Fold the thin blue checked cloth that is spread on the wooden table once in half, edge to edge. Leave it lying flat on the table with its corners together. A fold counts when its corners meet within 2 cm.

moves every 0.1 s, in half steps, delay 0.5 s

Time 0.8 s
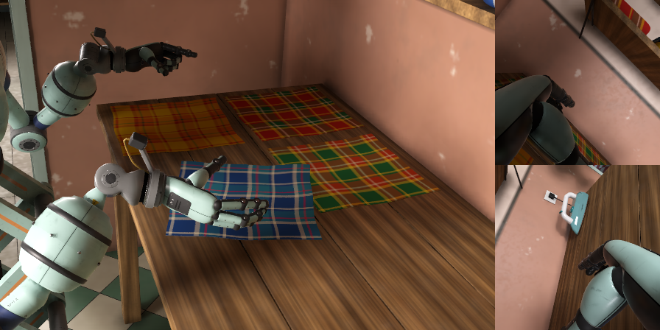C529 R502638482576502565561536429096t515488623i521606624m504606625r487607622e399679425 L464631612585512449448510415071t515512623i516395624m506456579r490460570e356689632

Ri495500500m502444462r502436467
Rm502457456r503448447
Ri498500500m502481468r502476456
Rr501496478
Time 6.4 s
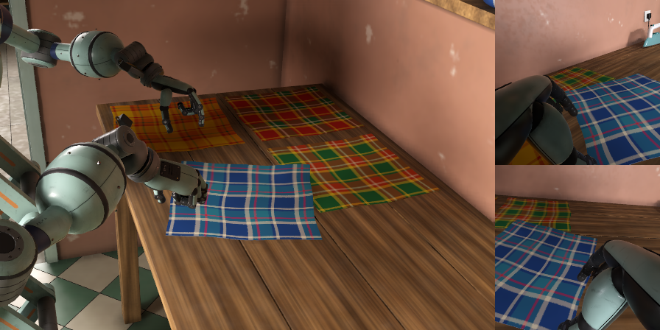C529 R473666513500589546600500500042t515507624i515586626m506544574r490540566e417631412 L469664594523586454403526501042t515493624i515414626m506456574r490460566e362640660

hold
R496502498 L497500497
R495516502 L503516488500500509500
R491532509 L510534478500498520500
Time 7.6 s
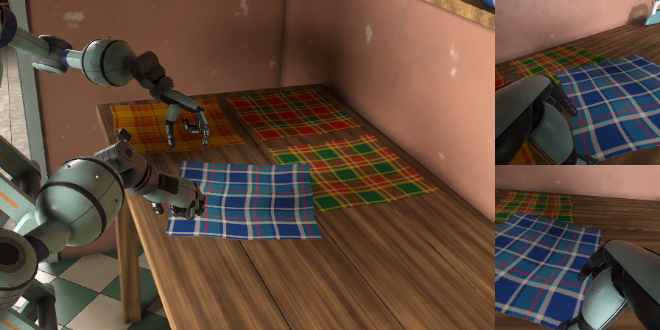C529 R471676516500589546600500500042t515507624i515586626m506544574r490540566e416636415 L471675588506589455400507500042t515493624i515414626m506456574r490460566e370642655

L498506499500498500500
R497506497 L498502499
Rt499501500i500501500
hold
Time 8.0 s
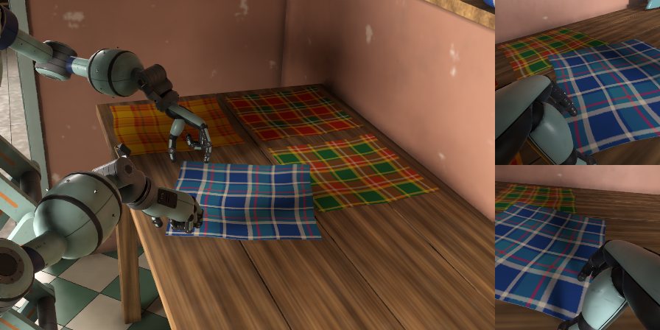C529 R471685517500589546600500500042t515507624i515586626m506544574r490540566e413642417 L472684586500589454400500500042t515493624i515414626m506456574r490460566e374646651

hold
L498504499i500499500
L498506499
Rt498501500 L496508498t500499500
hold
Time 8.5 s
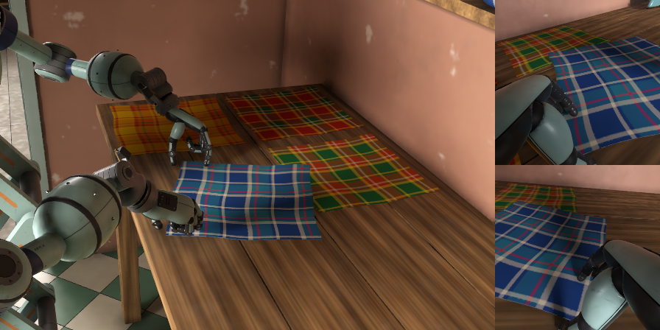C529 R471685517500589546600500500043t516507624i515586626m506544574r490540566e412642417 L472685586500589454400500500043t515493624i515414626m506456574r490460566e374646651

hold
R501504498t499504500i500497500 L499506497t500496500i500503500
R503504497t499505500i499496500 L503504499t500495500i500504500
R505504498i499496500 L503502497i499505500
R505504498t499505500i500495500 L503502497t499495500i500505500
R505504498t499505500i500495500 L503502497t499496500i500505500
R505504498i500495500 L504502500t499496500i500505500
R505504498t499505500i500495500 L504502500i500505500
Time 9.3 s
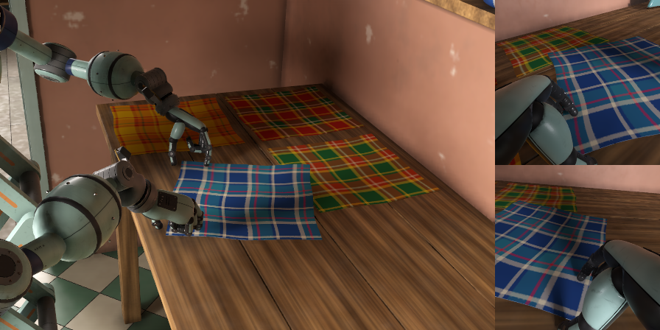C529 R471685517500589546600500500042t516507624i515585626m506544574r490540566e413642417 L472685586500589454400500500042t516493624i515415625m506456574r490460566e374646651

R503504497i500495500 L503502499t499496500i500505500
R503504497t499505500i500495500 L503502499t500496500i500505500
R505504498i500495500 L503502499t500496500i500505500
R505504498t498505500i499495500 L504502500t500496500i500505500e520494494
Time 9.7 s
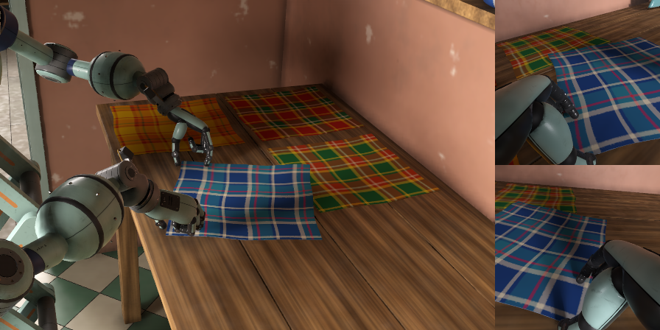C529 R472685517500589546600500500037t516510624i515580626m506544574r490540566e413642417 L474685586501589454400501499035t516488624i515420625m506456574r490460566e375646650

R503504497i499495500 L503502499t499496500i499505500
R503504497t499505500i500495500 L503502499t499496500i500505500
R503504497t499505500i500494500 L503502499t499495500i500506500
R503504497t499505500i500494500 L504502500t499495500i500506500
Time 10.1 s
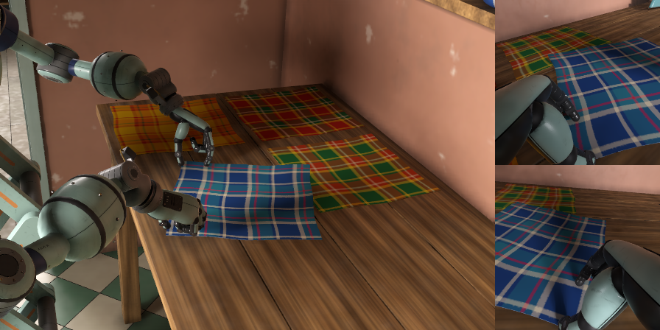C529 R473685517500589546600500500031t516513624i516576626m506544574r490540566e413642418 L475685586501589454400500499029t516485624i515425626m506456574r490460566e376646650

R505504498t499505500i500494500 L504502500t499495500i500506500
R505504498t499506500i500494500 L503502499t499495500i500507500
R503504499i500493500 L503502499t499495500i500507500
R503504499t498506500i500493500 L503502499t499494500i500508500
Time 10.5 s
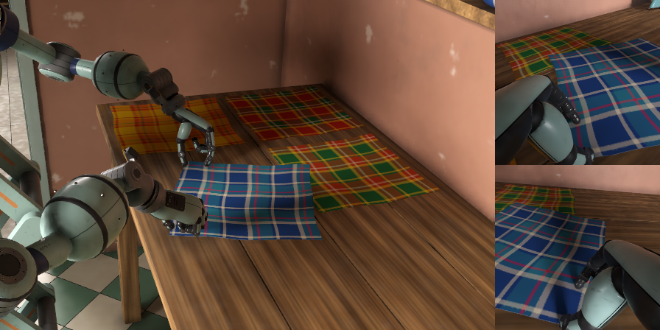C529 R475685517500589546600500500026t516516625i515571626m506544574r490540566e414642418 L476685586501589454400501499024t516482624i515430626m506456574r490460566e377645650

R503504497t498506499i500493499 L503502499t499494499i501508499
R503504497t498506499i500493499 L503502499t499493499
R505502498t498506499 L504502500t499493499
R505502498 L504500500
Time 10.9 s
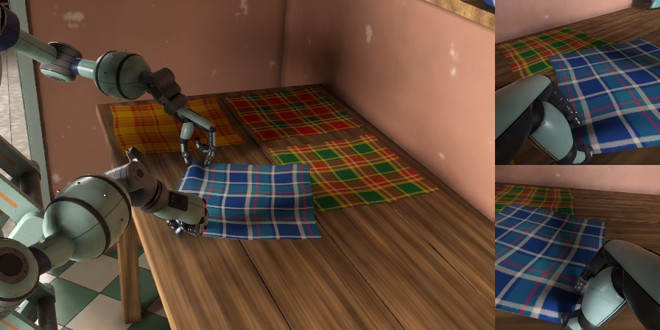C529 R476685517500589546600500500018t517520625i516564626m506544574r490540566e415642418 L478685586501589454400500500016t516477625i515436626m506456574r490460566e378645649

R503502497t498504500 L503500499t498495500
R502500496t499504500 Lt498496500
Rt499505500 L500502500t498496500
Rt499506500 Lt498494500
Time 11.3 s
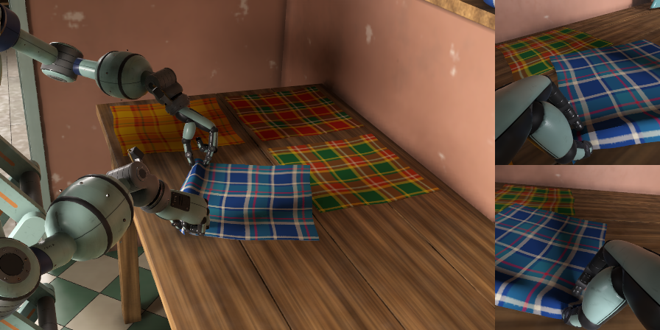C529 R477685517500589546600500500010t516525624i516558626m506544574r490540566e415643419 L479685586500589454400500500009t517473624i516442626m506456574r490460566e379645649

Rt498506500
Rt498506500 Lt499494498i501505498
Rt498506499 Lt500484494i503516494m500500498r500500498
Rt499511497i502490497m500500499r500500499 Lt502478491i504522491m500500497r500500497
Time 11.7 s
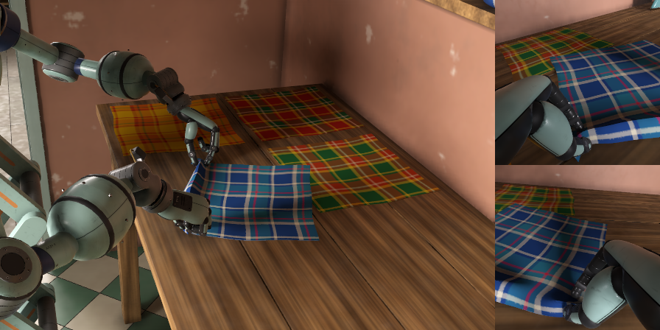C529 R478685517500589546600500500006t517529624i516556625m506544574r490540566e415643419 L479685586500589454400500500004t517469625i516443626m506456574r490460566e380645649

Rt500520492i503481492m500500497r500500497 Lt500485494i502515494m500500497
Rt501520492i504479491 Lm500500497r500500497
R496502498500498500500t500515494i503483493m500500497r500500497 Lt500486495i502512495m500500497r500500497
Rt500513495i503486494m500500497r500500497 Lt500488496i502511496m500500497
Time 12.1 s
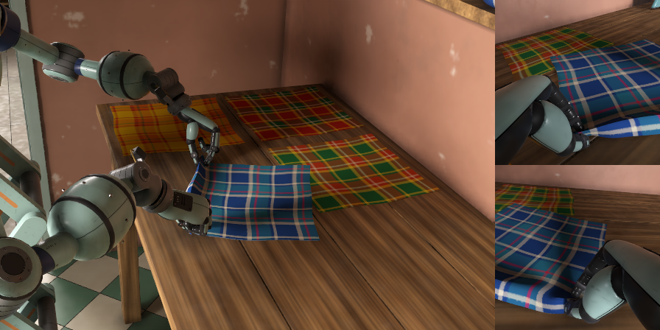C529 R478685517500589546600500500001t517534625i516556625m506544574r490540566e415642419 L480685586500589454400500500000t516462624i517447624m506456574r490460566e380645649

R496500498t499510497i502489496m500500497 L496496498t500491497i502508497m500500497r500500497
R498498499t499508498i502491497m500500497r500500497 Lt500492498i501507498m500500497
R492496499t499507498i501492497m500500497r500501497 L491496500t500492498i501506498m500500497r500499497
R479496497t499506498m500500497 L480494500t499493498m500500497
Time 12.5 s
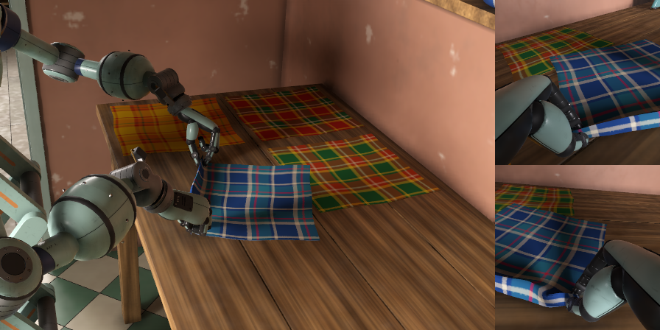C529 R478685517500589546600500500000t517538624i516553625m506544571r490540563e415642419 L480685586500589454400500500000t516462624i517449624m506456570r490460562e380645649

R461496498i500492498m500500497r500501498 L461494498
R444494499t498505498i500493498r500501498 L444494497i501505498m500499499r500499499
R437492498m500501498r500501499e491502496 L437494498t500494498
R442494498m500501500e493502497 L442492498t499494498
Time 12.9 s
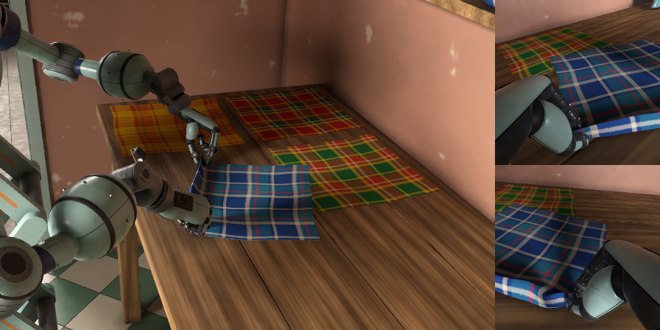C529 R478685517500589546600500501000t517538624i517553625m506544568r490540560e416642419 L480685586500589455400500500000t516463624i517448625m506456566r490460559e380645649

R461490498 L461488498m500500501r500499501
R490480498499500497500t499506499r500500501 L488480497501502498500i500505499
R519462497500500496500 L518462499500502496500r500500501
R540440498501500494500m500499501 L539442500501500494500m500500501
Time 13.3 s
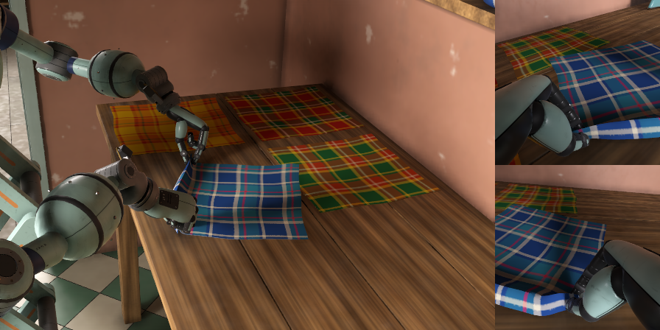C529 R468684517500589546600500500000t517537624i516553625m506544564r490542557e412641416 L470684586501589454400500499000t516463624i517448625m507455564r490458557e372645653

R538444498501500494500 L538444499500500496500
R521468498 L518468499
L501490498
L496498498501500498500r500500501
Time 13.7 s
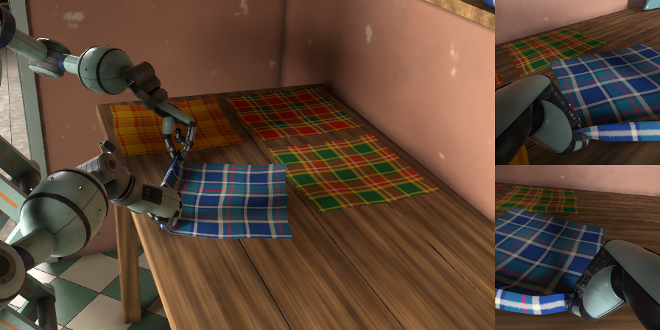C529 R465679517501589546600498500000t517537624i516553625m506545565r490542558e412640415 L467679586502589455400502500000t515463624i517448625m507455565r490457558e370644655

Rr500500501
hold
Li501505498
R496500498
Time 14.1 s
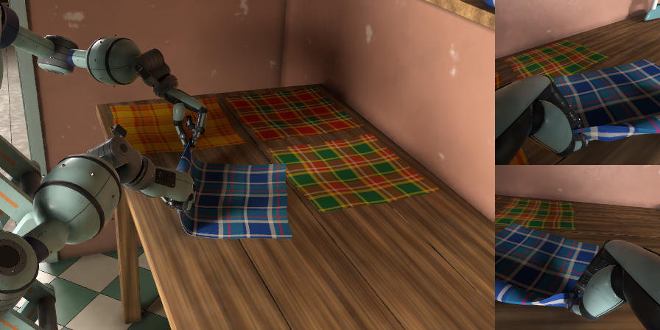C529 R471672517504589546600496500000t517537624i516553626m506544566r490542558e416637415 L472672586503589454400504500000t515463624i517448625m507455566r490458558e375642654

hold
hold
R516482498499500497500 L515480500499500497500
R537464497 L537462501
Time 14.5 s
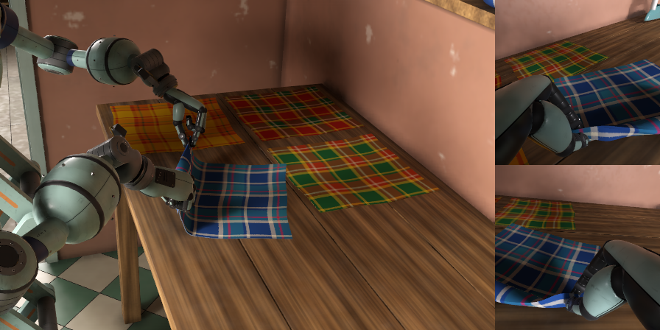C529 R471672517504589546600496500000t516537624i516553626m506544566r490542559e415637415 L472672586504589455400505500000t515463624i517448625m507455566r490458559e375642654

R556456497 L556454501
R567458497 L565458501
R573470498500502504500 L572470502500500504500
R576486497501502507500 L574484501501500507500
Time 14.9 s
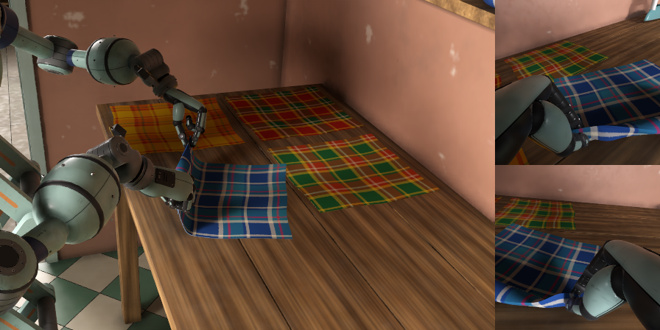C529 R471672517504589546600496500000t516537624i516553626m506544566r490542559e415637415 L472672586504589455400505500000t515463624i517448625m507455566r490458559e375642654

R575508499500500509500 L574506501500500509500
R573524498500500509500 L572522502500500509500e571480444
R567536497500500509500 L565536503499500508500e566484442
R558544498501502507500 L556542501499498506500
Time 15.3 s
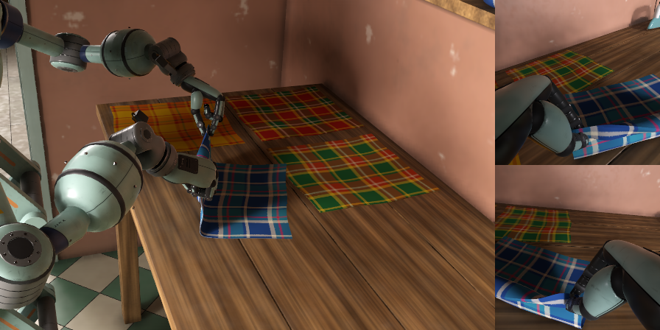C529 R486663517504589545600496500000t516537624i516553626m506544566r490542559e423636419 L487663587504589454400504500000t515463624i517448625m507455566r490458559e388637649

R551548499500502504500 L548546500500498504500
R543550497e523518541 L541546501501500503500
R534544498499500502500e520516538 L530542501
R526538496e517516536 L520536500
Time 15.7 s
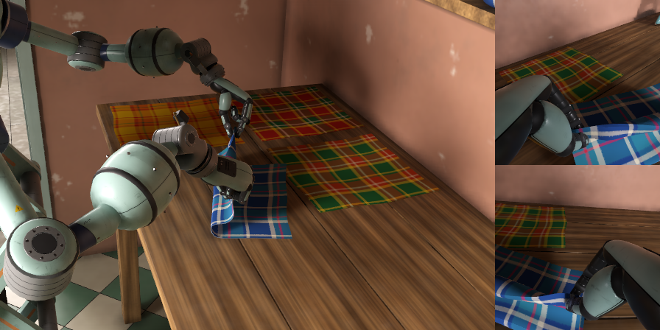C529 R500666517498589545600502500000t516537624i516553626m506544566r490542559e428637424 L501667587498589455400498501000t515463624i517448625m507455566r490458559e398634642

R516530498 L512526499500498500500
R508522497 L504518500
R501512498 L500508500
hold
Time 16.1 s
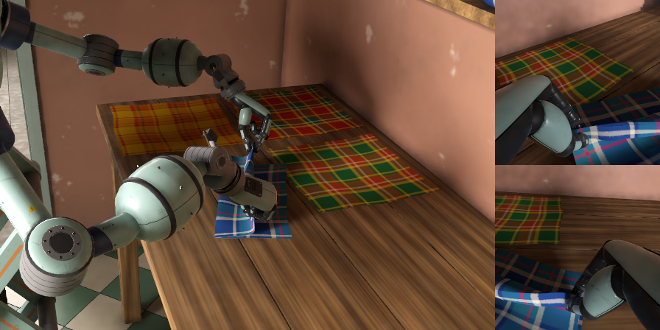C529 R511677517495589545600506500000t516537625i516553626m506544566r490542559e432641430 L511677587494589454400493501000t515463624i517448625m507455566r490458559e407633632

hold
hold
hold
hold
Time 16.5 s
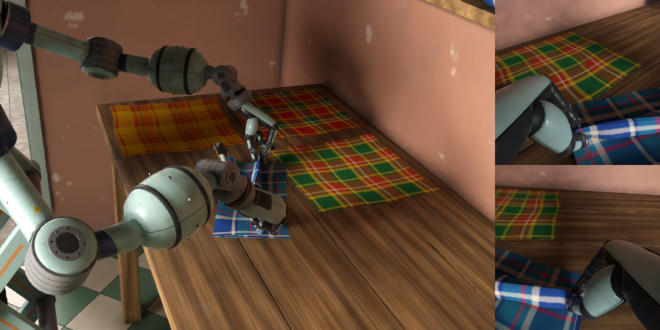C529 R514683516494589545600507500000t516537625i516553626m506544566r490542559e433642433 L515683587493589454400493501000t515463624i517448625m507455566r490458559e410633626

L496496500
R498498499
hold
hold
hold
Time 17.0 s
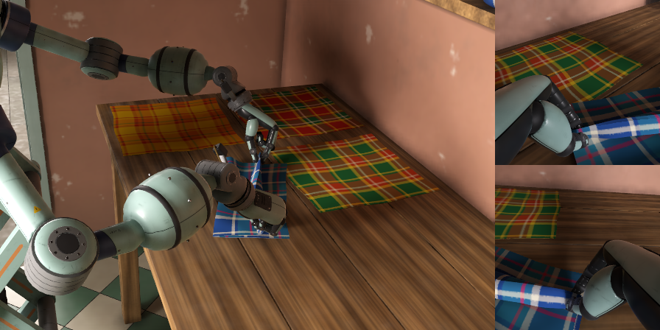C529 R514683516494589545600507500000t516537625i516553626m506544566r490542559e433643433 L515683587494589454400493501000t515463624i517448625m507455566r490458559e410633626

hold
hold
hold
hold
hold
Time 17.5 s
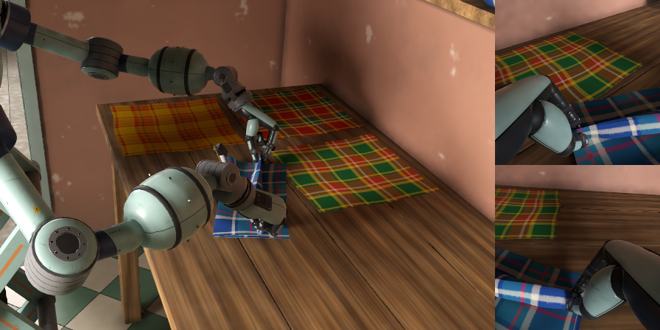C529 R514683516494589545600507500000t516537625i516553626m506544566r490542559e433643433 L515683587494589454400493501000t515463624i517448625m507455566r490458559e410633626

hold
R496500498500500489500t499505498i501494498m500500501 L494496499501500487500t500495499i501504499m500501501
R496500498501500478500t499499499i500501499m500500502r500499502 L494496499502500477500t500501500i500497500m500501503r500501502
R501498498500500476500t499491500i499511500m500498504r500499505 L497496501500500476500t500509500i499488500m500500506r500501505
R507496499501500478500t499487500i499516500m500500507r500499506 L504494500501500478500t499513500i498484500m500500506r500502507
R513496501501500478500t499488500r500499505 L510494498500500480500i498486500m500500502
R516496498500500480500i499508500 L514494498500500480500m500500502
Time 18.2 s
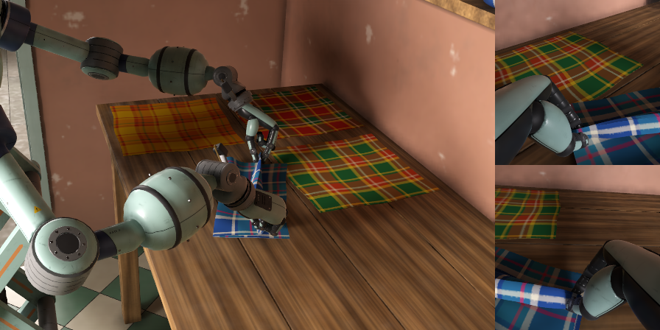C529 R514683516494589545600507500000t516537625i516553626m506544566r490542559e433643433 L515683587494589454400493501000t515463624i517448625m507455566r490458559e410633626

R521492498500500480500t500498500m500500502 L516492498500500480500m500500502
R522490499500502480500 L519490497500500480500
R524492500500502480500 L521486498500500480500
R524492500500500480500 L521486498499498482500
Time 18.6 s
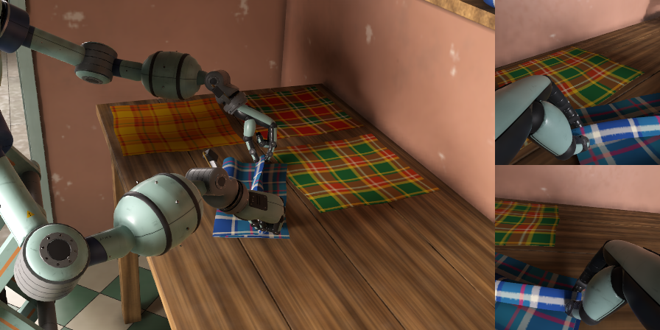C529 R516683516509589546599490500011t516528624i516565625m506543571r490541564e429646432 L517683588509589455401511501011t515472624i516436626m507456572r490460565e406638629

R522490499501500483500 L517486497499498482500
R516486498500500485500 L511484496500500485500
R510478498501500487500 L505474498501500487500
R505470498500500489500 L501464498500500489500
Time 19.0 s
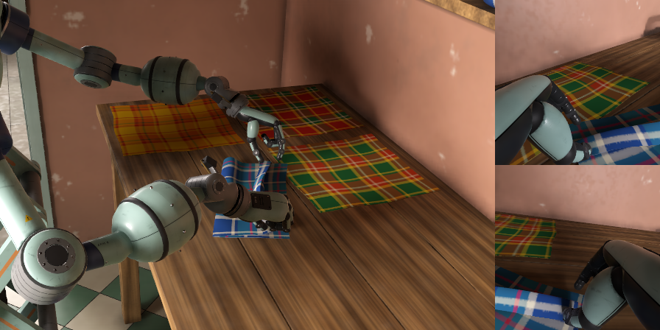C529 R521682516520587545597477500017t515524624i515569625m506543574r490540566e428648433 L522682588520587454403523501017t515476624i515431625m507456574r490460566e406640627

R503474497500500491500 L498468499500500491500
R503486497 L497484503501500494500
R506508496500500496500 L498504504500500496500
R509524495501500494500 L503518503500500496500
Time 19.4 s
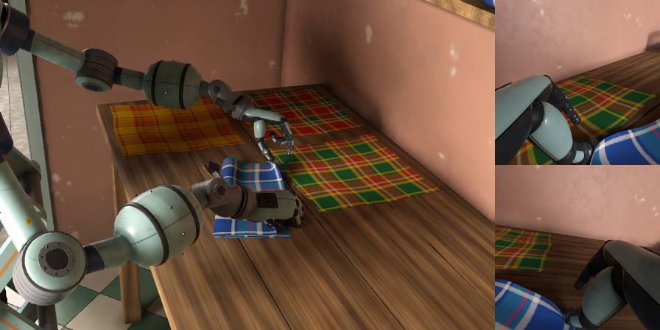C529 R527680516531584545594465500017t515524624i515570625m506543574r490540566e427650436 L527680587530583454406535501017t515476624i515431625m507456574r490460566e407640624

R510530493 L505522504501498494500
R510524493502500496500 L502518505501498494500
R510514493 L500508504
R505506494 L498496504
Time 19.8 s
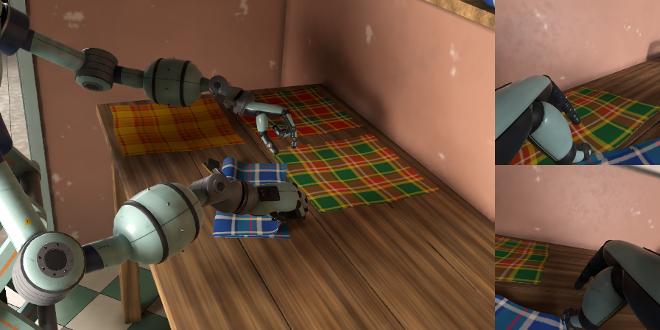C529 R528675516536582545591460500017t515524624i515570625m506543574r490540566e427650436 L529675588536581454409541501017t515476624i515431625m507456574r490460566e407640624

R499482493e520488505 L491474505
R490460489e519480493 L481454507
R473438486e514472480 L466432511502500501500
R461426485499500502500 L455420513500500504500
